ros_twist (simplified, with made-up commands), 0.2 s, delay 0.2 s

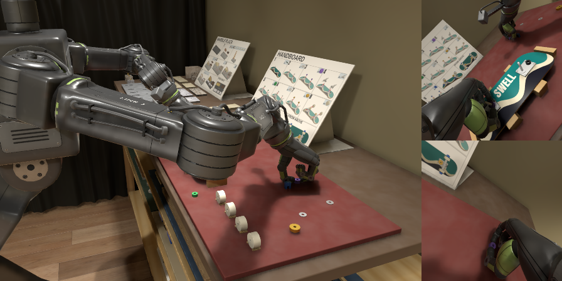R 597 -199 8, 0 0 -100, 98 -19 0, 3, tips 18 33 106, 19 58 108, 6 44 66, -10 40 59, -21 40 53. L 403 62 52, 0 0 -100, -96 29 0, 9, tips 18 -30 106, 18 -65 108, 7 -43 74, -9 -40 66, -21 -38 59. Base. Camera 136 -851 425, 31 88 -36, 94 -34 -1

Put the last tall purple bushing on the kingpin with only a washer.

right_twist: {linear: {x: -0.004, y: 0.001, z: 0.016}, angular: {x: 0.00, y: 0.00, z: 0.00}}
right_gripper: {position: 0.000}
right_thumb: {thumb_x: 0.000, thumb_y: 0.000, thumb_z: 0.000}
right_index: {index_x: 0.000, index_y: 0.000, index_z: 0.000}
right_middle: {middle_x: 0.000, middle_y: 0.005, middle_z: -0.003}
right_ring: {ring_x: -0.005, ring_y: 0.009, ring_z: -0.003}
right_little: {little_x: -0.001, little_y: 0.005, little_z: -0.003}
left_twist: {linear: {x: 0.001, y: 0.000, z: 0.025}, angular: {x: 0.00, y: 0.00, z: 0.00}}
left_gripper: {position: 0.010}
left_thumb: {thumb_x: 0.000, thumb_y: 0.000, thumb_z: 0.000}
left_index: {index_x: 0.000, index_y: 0.000, index_z: 0.000}
left_middle: {middle_x: 0.000, middle_y: 0.000, middle_z: 0.000}
left_ring: {ring_x: 0.000, ring_y: 0.000, ring_z: 0.000}
left_little: {little_x: 0.000, little_y: 0.000, little_z: 0.000}
cmd_vel: {linear: {x: 0.000, y: 0.000}, angular: {z: 0.00}}
